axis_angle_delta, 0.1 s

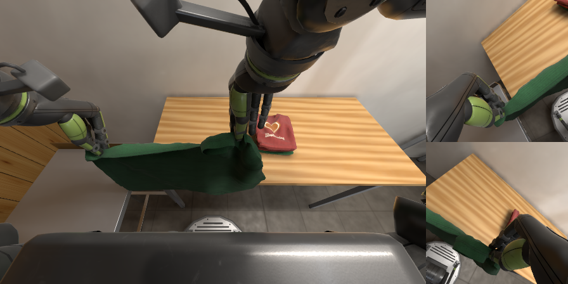R 267 -46 390, -25 0 -97, 97 0 -25, 0, tips 14 38 124, 21 50 126, 3 49 124, -13 47 121, -28 49 109. L 262 247 339, -23 0 -97, -97 0 23, 0, tips 14 -38 125, 20 -51 126, 5 -51 125, -12 -47 121, -28 -49 110. Base. Head 0 55. Camera 94 2 600, 57 0 -82, 0 -100 0

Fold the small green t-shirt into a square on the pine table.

right position: 0.0 0.0 0.0; thumb: 0.4 3.1 -1.5; index: -0.2 -1.7 -0.8; middle: 0.1 -0.6 -0.3; ring: 0.0 0.0 0.0; little: 0.0 0.1 0.0
left position: 0.0 0.0 0.0; thumb: 0.5 -3.2 -1.5; index: -0.1 1.8 -0.8; middle: 0.0 0.8 -0.4; ring: 0.0 0.0 0.0; little: 0.0 0.0 0.0
base: 0.0 0.0 0.0
